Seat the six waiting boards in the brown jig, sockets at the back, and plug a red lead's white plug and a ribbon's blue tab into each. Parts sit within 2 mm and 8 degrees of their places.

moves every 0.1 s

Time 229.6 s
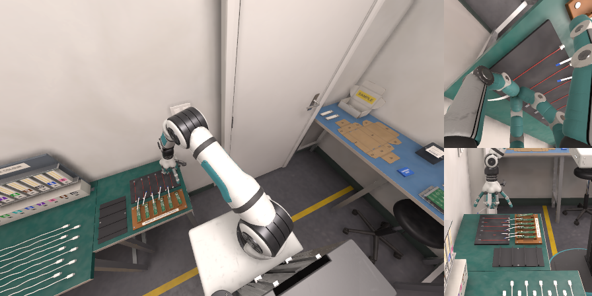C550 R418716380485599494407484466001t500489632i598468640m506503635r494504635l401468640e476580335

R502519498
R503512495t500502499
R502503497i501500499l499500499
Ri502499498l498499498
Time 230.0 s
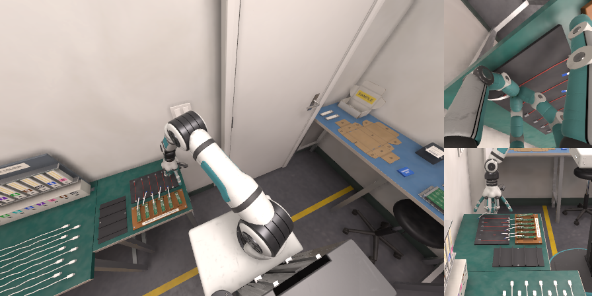C550 R418723381484598493410482461001t500489632i598468641m506503635r494504635l402468641e475584336

Rl497499498
R501500500i502499499
R502504498501499499500
R502508496501499498500
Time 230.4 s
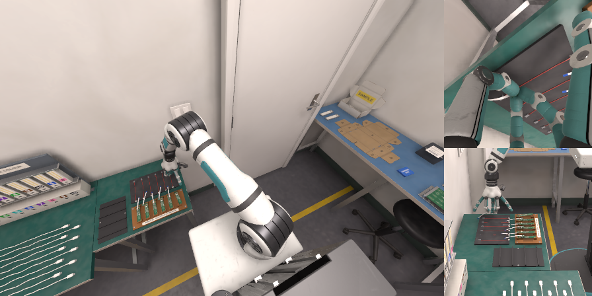C550 R418724380484599494410483460001t500489632i601467639m506503635r494504635l399467639e474584336

R502510496501500498500
R502510497501500498500
R502507497i500500499
R501503498
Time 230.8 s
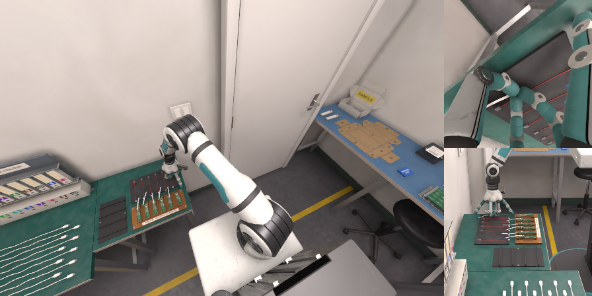C550 R419728379487599495409486460001t500489632i601467639m506503635r494504635l399467639e473587336

R501502498i501500499
R502503498t500501499i501500500m496499498r503499498
R504501500499500501500m499500499r501500499
R507499502499500502500t500499500i499500501m500500499r500500499
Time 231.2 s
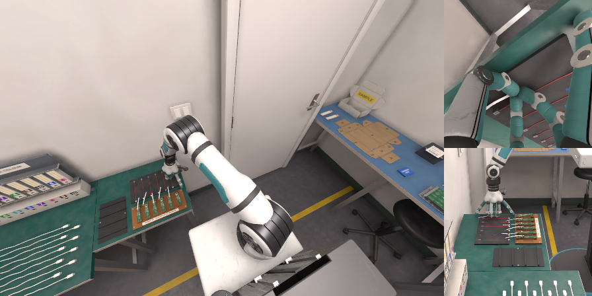C550 R419729379487599494410486460001t500489632i602467638m506503636r494504635l399467639e473588337

R508498503499500502500m501501499r500501499
R508498503499500502500t500499500m501501498r500501499
R507496502t500498500m501502499r499502499
R506494501t500497500m501503499r498503499
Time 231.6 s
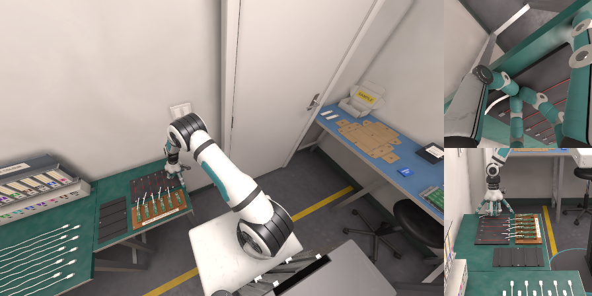C550 R422729380484599493410483460004t500488632i601467639m508504634r493505634l399467639e475587338

R503490501501500498500t500493500i504499497m503508499r496507499l496499497
R502488500502500496500t500499500i508498494m500504499r499504499l492498494
R502489499504500491500t500497500i509497493m501505500r499505500l491497493
R502492499506500487500t500495500i507498494m502506500r498506500l493497494
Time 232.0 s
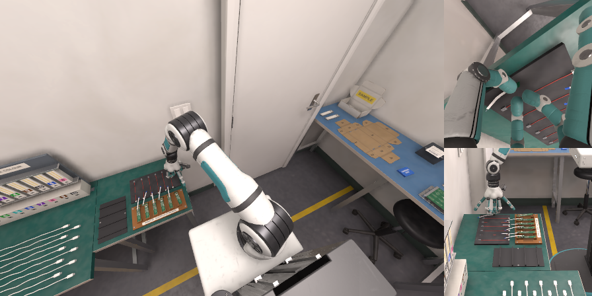C550 R423725380492600496409491460014t500483632i608465634m509510633r491511633l392465634e474584336

R501495500505500491500t500491500i505499496m505508500r496508500l495498496
Rt500491500i503499497m505508500r495508500
R502499500500500499500t500495500
Rt500499500m502503500
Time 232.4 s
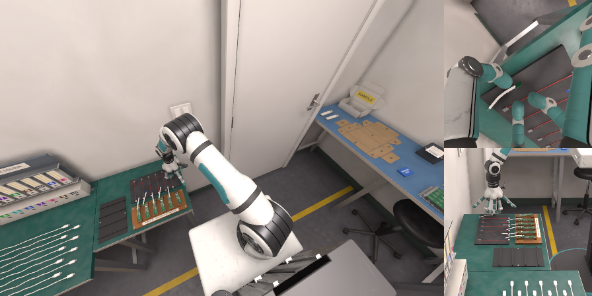C550 R423724381500600500409500459033t500473633i611464631m514519633r486519633l387463629e472584334

Rt500502500
hold
Ri502499498
R502500499
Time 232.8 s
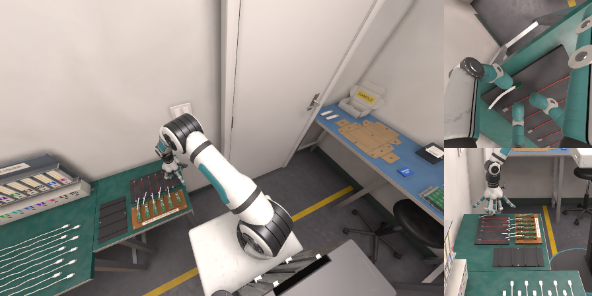C550 R423724381500600500409500459034t500475633i609464633m515520633r485520633l387463629e472584334

R504503497
R506507495i504499496
R507508494
R506508495
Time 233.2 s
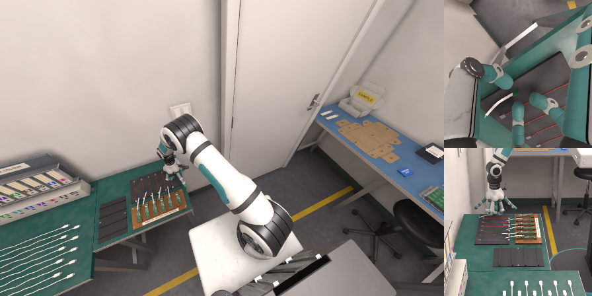C550 R425727379500600500409500459034t500475633i609464632m515520633r485520633l387463629e472585334

R505506497i503499498
R504504499
R504501500i503499497
R504499501
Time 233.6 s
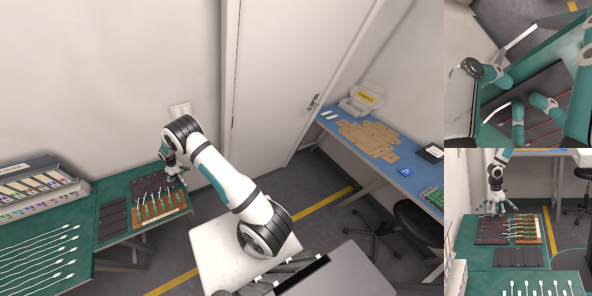C550 R427729378500600500409500459034t500475633i612464630m515520633r485520633l387463629e472586335

R504498501
R505499501
R504500501
R503500501
